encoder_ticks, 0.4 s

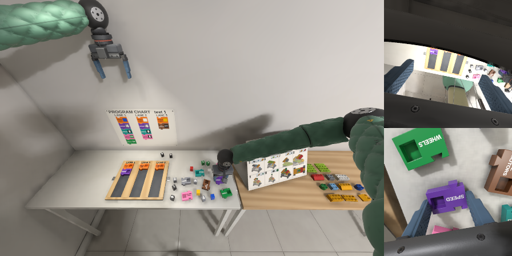R joints 87 43 -126 121 -115 60 79, 565 -171 19, 1 0 -100, -11 99 0, 57. L joints 121 55 -104 100 109 -98 44, 756 351 575, 0 0 -100, 0 -100 0, 110. Torso joints 750. Camera 150 2 760, 77 0 -63, 0 -100 0
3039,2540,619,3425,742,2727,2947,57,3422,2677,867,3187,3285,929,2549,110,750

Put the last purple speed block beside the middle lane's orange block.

3044,2543,622,3430,751,2732,2944,47,3422,2678,867,3187,3285,929,2549,110,750
